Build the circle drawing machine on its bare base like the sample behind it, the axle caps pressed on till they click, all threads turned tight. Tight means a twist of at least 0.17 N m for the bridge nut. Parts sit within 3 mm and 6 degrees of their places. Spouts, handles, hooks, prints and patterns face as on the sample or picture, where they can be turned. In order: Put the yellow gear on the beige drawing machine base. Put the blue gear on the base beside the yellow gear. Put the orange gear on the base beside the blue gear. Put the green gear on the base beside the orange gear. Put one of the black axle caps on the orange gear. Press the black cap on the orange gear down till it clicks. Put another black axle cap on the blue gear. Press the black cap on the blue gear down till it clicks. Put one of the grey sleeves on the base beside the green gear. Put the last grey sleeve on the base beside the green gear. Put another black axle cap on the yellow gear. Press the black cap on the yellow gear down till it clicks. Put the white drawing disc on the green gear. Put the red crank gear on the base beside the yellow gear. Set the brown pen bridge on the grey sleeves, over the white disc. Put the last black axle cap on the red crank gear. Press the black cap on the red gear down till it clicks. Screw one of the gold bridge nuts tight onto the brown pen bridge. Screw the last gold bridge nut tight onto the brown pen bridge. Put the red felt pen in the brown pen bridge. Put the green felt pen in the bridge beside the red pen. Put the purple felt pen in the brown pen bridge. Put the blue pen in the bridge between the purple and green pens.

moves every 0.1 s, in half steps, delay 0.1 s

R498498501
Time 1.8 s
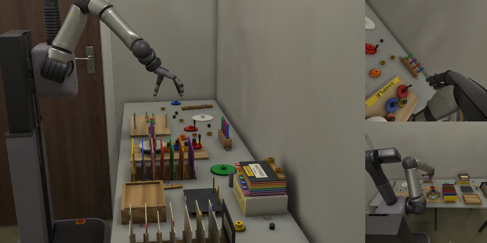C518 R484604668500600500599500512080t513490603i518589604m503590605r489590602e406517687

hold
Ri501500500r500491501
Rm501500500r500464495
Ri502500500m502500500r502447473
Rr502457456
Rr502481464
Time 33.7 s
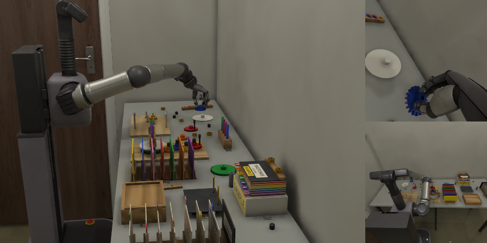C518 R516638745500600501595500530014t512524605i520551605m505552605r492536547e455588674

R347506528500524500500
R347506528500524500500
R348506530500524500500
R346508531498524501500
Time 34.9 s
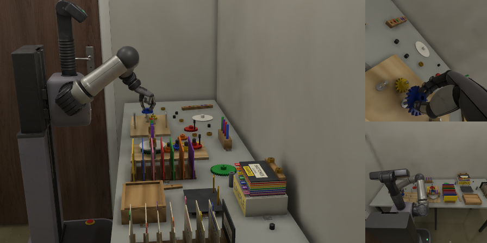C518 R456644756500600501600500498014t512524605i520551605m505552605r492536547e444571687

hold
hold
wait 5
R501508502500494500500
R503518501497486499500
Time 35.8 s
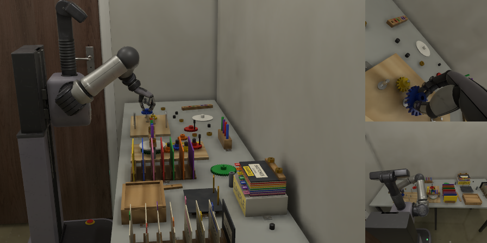C518 R456645756500600501600500498014t512524605i520551605m505552605r492536547e444572687

R503534501
R501544502
R501548502500496500500
R499546503
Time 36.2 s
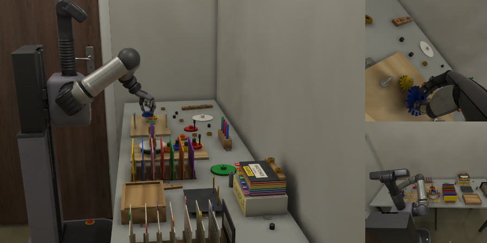C518 R456649756500600499600500503014t512524605i520551605m505552605r492536547e445574688

R500532500
Rt501510497i500497499
hold
hold
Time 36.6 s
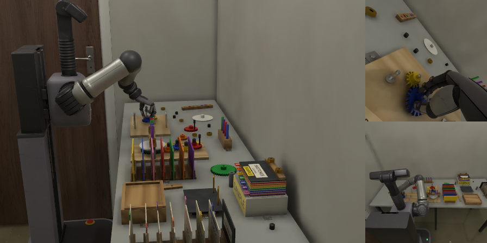C518 R456655756500600500600500504014t512524605i520551605m505552605r492536547e446576690

hold
Rt500505499i500499500m500497499
Rt499500500i499500500m500499500
R498498501t500498500i500502500m500502500
R498494501t500497500i500503500m500503500
R498482501t500497500i500504500m500504500
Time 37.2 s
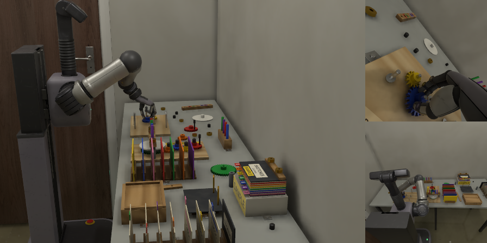C518 R456655756500600500600500504018t512522605i520552605m505553606r492536547e446576690

R502466499t500493500i500508500m500508500r500499502
R510444486500502500500t500493500i500510500m500509500r500499504
R524426470500504500500r500499504
R541422445500506500500r500499505
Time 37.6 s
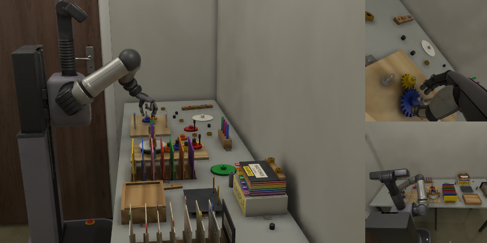C518 R457649756500600500600500504033t512516605i520562605m505562606r492535550e446574688

R558426424500508500500r500499504
R570436407500510500500r500499504
R577446398500510500500t501500500
R579466394500510500500
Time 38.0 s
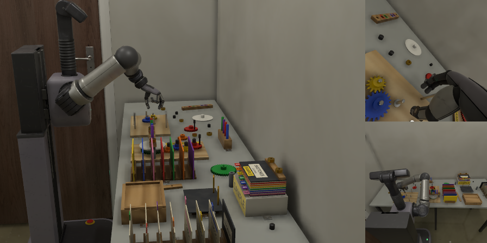C518 R466638744500600500600500499037t512514605i520564605m505564606r492534555e445569674

R582488392500510500500
R582516392498510501500
R581536393497512499500
R580548396500512500500
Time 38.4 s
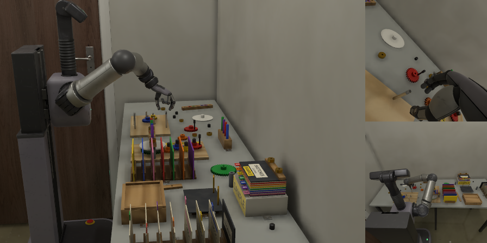C518 R480636726500600500600500494037t513514605i520564605m505564606r492533555e444571657

R578552397499512498500e502546430
R576554401500510500500
R569558408499510498500
R551554431
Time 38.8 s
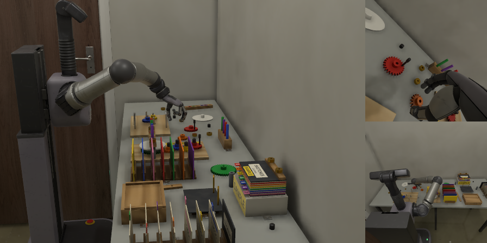C518 R492645710500600500599500488037t513514605i520564605m505564606r492533555e444577645

R532548458
R514532481
hold
hold
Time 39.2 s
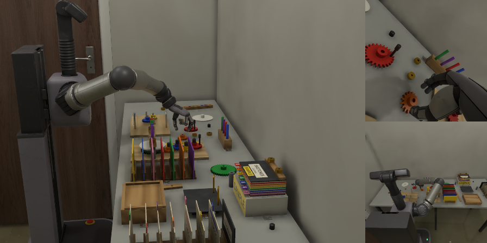C518 R498652702500600500599500486037t513514605i520564605m505564606r492533555e444582641

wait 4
R498498504
hold
hold
hold
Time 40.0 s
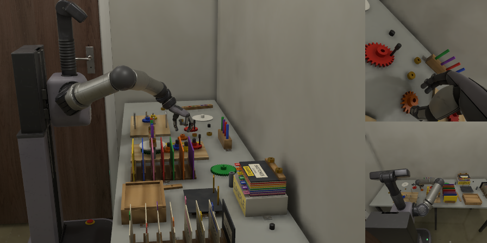C518 R498653703501600500599499486037t513514605i520564605m505564606r492533555e444583641

hold
R498512501t500505500i500495500m500494500
R497524499
R497536499t500505500i500495500m500494500
R498536501t500505500i500495500m500494500
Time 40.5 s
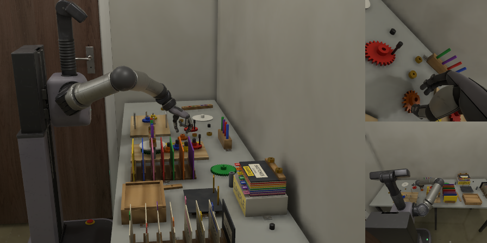C518 R498655702500600500599500485028t513518605i520560605m505559606r492533555e445583641

R497526502t500505500i500495500m500494500
Rt500505500i500495500m500494500
R498506501t500505500i500495500m500494500
Rt499500500i500495500m500499499
